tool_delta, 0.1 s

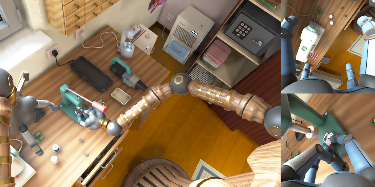R -73 1279 505, -65 59 48, 47 81 -35, 0, tips 0 34 116, 19 1 180, 0 -5 143, -19 1 180. L -229 768 243, 0 100 0, 79 0 61, 195, tips 0 110 179, 110 0 179, 0 -110 179, -110 0 179. Camera 1338, 19 87 46, 98 -22 0

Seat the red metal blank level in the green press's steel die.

R500493513500500500500t500499502i496501498m500499498r504501498 L500500500500500500500
